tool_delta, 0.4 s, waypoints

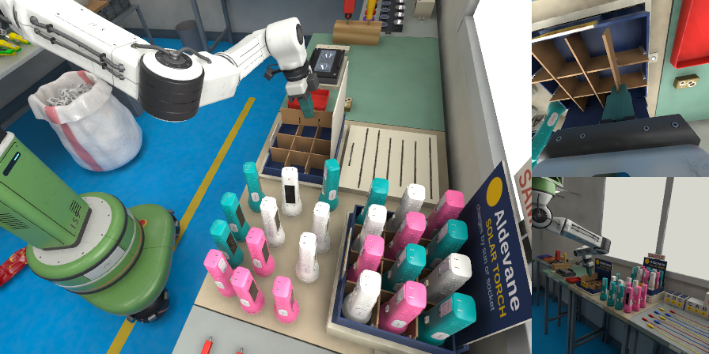R 67 547 668, 25 97 -8, 32 0 95, 2. Base. Camera 630, -8 78 62, 99 11 0

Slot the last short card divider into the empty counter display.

R504500511500499499501 B500500500
